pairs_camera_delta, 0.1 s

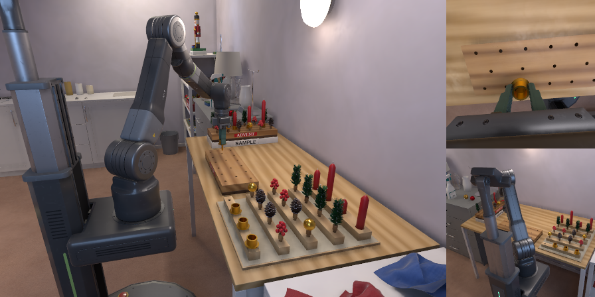R -3 -37 1279, 1 94 34, 23 33 -92, 29. Base. Camera 550, -1 -94 -35

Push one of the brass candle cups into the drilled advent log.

position x=-3 y=-12 z=+46 rotation rx=+0.4 ry=+0.0 rz=+0.0 grip=-3 | base forward=+0 left=+0 turn_left=+0.0
